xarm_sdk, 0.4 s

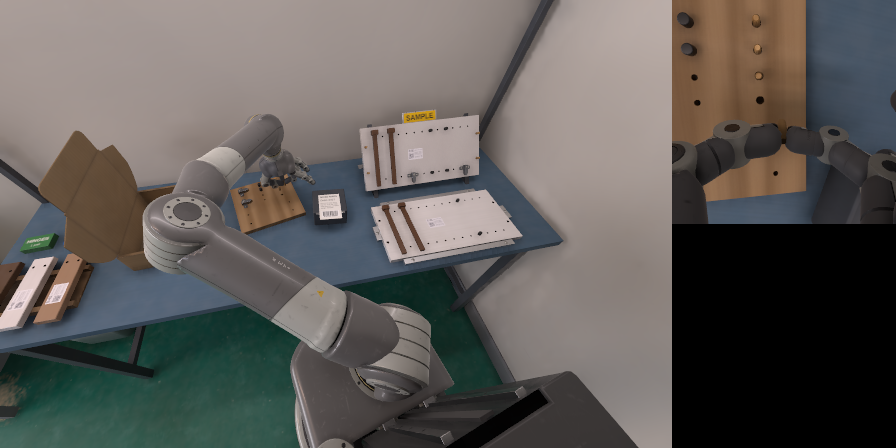R 723 35 90, 26 -13 -96, -5 -99 12, 1, tips 0 -14 157, 30 95 176, 0 10 159, -30 98 175. Base. Head -23 53. Camera 9 128 746, 56 -24 -79, -39 -92 0
arm.set_servo_cartesian([723.0, 34.8, 89.6, 173.0, -15.6, -1.0])
arm.set_gripper_position(4)
arm.move_thumb(0.0, -13.8, 156.9)
arm.move_index(30.3, 95.1, 175.9)
arm.move_middle(0.0, 10.3, 158.9)
arm.move_ring(-30.3, 98.2, 175.3)
base.move(0.0, 0.0, 0.0)
head.move(-22.8, 52.6)

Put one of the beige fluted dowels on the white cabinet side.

arm.set_servo_cartesian([698.5, -5.8, 115.0, 164.5, -30.9, 12.3])
arm.set_gripper_position(2)
arm.move_thumb(0.0, 8.0, 141.6)
arm.move_index(30.3, 94.8, 176.0)
arm.move_middle(0.0, -23.6, 132.4)
arm.move_ring(-30.3, 98.3, 175.3)
base.move(0.1, 0.0, 0.0)
head.move(-22.7, 52.6)
